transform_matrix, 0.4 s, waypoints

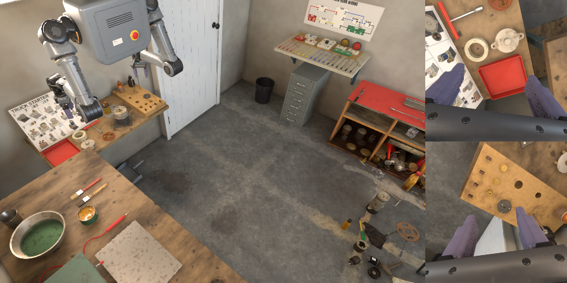R 250 -267 278, 0 0 -100, 77 64 0, 60. L 250 263 276, 0 0 -100, -87 50 0, 94. Base. Camera -1167 643 1266, 45 -54 -72, -76 -65 1
right matrix: -0.642 0.767 0.001 0.250 0.767 0.642 0.000 -0.267 -0.001 0.001 -1.000 0.278; gripper: 0.060
left matrix: -0.502 -0.865 0.000 0.250 -0.865 0.502 -0.002 0.263 0.002 -0.001 -1.000 0.276; gripper: 0.094
base: 0.000 0.000 0.000

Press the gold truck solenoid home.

right matrix: -0.642 0.767 0.001 0.250 0.767 0.642 0.001 -0.265 0.000 0.002 -1.000 0.277
left matrix: -0.502 -0.865 0.000 0.250 -0.865 0.502 -0.001 0.265 0.001 0.000 -1.000 0.277
base: -0.018 -0.037 0.000
